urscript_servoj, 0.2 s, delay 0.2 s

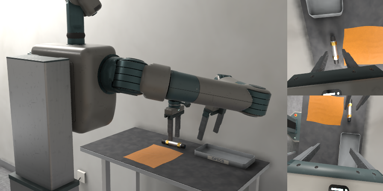R joints 72 50 -76 99 -93 80 -39, 619 -259 149, 2 24 -97, 100 -8 0, 128. L joints 82 3 -106 58 92 -72 -32, 706 -16 56, 0 0 -100, -100 -3 0, 60. Torso joints 774. Base. Camera -787 -948 677, 78 59 -22, 61 -80 0
servoj([1.2514, 0.8706, -1.3327, 1.7253, -1.6225, 1.3977, -0.6724]) # right
rq_move(0) # right
servoj([1.4339, 0.0570, -1.8506, 1.0202, 1.5979, -1.2532, -0.5629]) # left
rq_move(136) # left
set_torso([0.774])
set_base([0.000, 0.000, 0.0000])

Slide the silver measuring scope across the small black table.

servoj([1.2512, 0.8701, -1.3327, 1.7235, -1.6221, 1.3977, -0.6736]) # right
servoj([1.3927, 0.0395, -1.8545, 0.9667, 1.5828, -1.2314, -0.5986]) # left
rq_move(155) # left
set_base([0.000, 0.000, 0.0001])
